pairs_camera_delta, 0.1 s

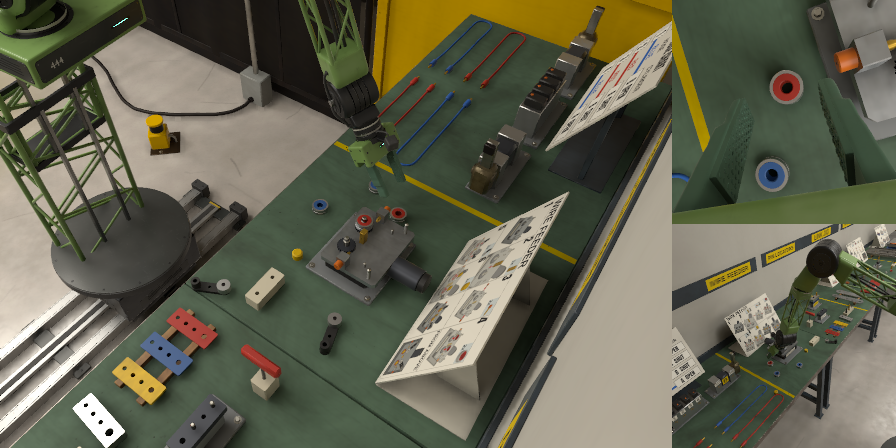R 131 -83 1297, 40 81 42, -66 58 -48, 52. Base. Camera 1040, 1 -63 -77

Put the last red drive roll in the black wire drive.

position x=+4 y=+18 z=+22 rotation rx=-0.7 ry=+1.6 rz=+0.9 | base forward=+0 left=+0 turn_left=+0.0
